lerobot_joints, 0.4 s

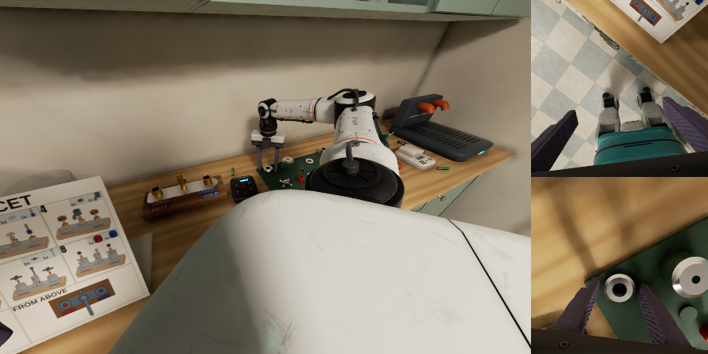R joints 76 97 -89 73 -85 78 58, 292 -693 24, 0 -1 -100, -99 -13 0, 60. L joints 126 19 -82 103 -51 100 -90, 304 29 324, 0 0 -100, 0 -100 0, 128. Torso joints 395. Base. Head -71 39. Camera 97 -81 495, 25 -73 -63, -95 -32 0
{"right_j1.pos": 76.0, "right_j2.pos": 96.9, "right_j3.pos": -89.4, "right_j4.pos": 72.9, "right_j5.pos": -84.8, "right_j6.pos": 77.8, "right_j7.pos": 58.2, "right_grip.pos": 47, "left_j1.pos": 126.3, "left_j2.pos": 18.9, "left_j3.pos": -81.7, "left_j4.pos": 103.2, "left_j5.pos": -51.4, "left_j6.pos": 99.7, "left_j7.pos": -89.5, "left_grip.pos": 100, "t1.pos": 395.4, "forward.pos": 0.0, "left.pos": 0.0, "turn_left.pos": 0.0, "pan.pos": -71.4, "tilt.pos": 39.4}

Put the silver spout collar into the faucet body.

{"right_j1.pos": 75.7, "right_j2.pos": 96.9, "right_j3.pos": -89.6, "right_j4.pos": 72.8, "right_j5.pos": -84.6, "right_j6.pos": 77.3, "right_j7.pos": 58.2, "right_grip.pos": 15, "left_j1.pos": 126.3, "left_j2.pos": 18.9, "left_j3.pos": -81.7, "left_j4.pos": 103.2, "left_j5.pos": -51.4, "left_j6.pos": 99.7, "left_j7.pos": -89.5, "left_grip.pos": 100, "t1.pos": 395.4, "forward.pos": 0.1, "left.pos": 0.0, "turn_left.pos": 0.0, "pan.pos": -71.4, "tilt.pos": 39.4}
